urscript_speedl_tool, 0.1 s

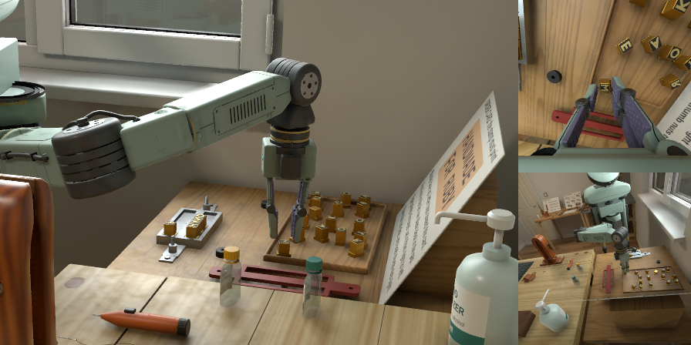R 63 528 1335, 0 100 0, 100 0 7, 24. Base. Camera 585, 1 31 95, 100 -4 0

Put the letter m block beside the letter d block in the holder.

speedl(in_tool([0.001, 0.001, 0.052, 0.00, 0.00, 0.00]), a=5)
rq_move(205)
set_base([0.000, 0.000, 0.00])
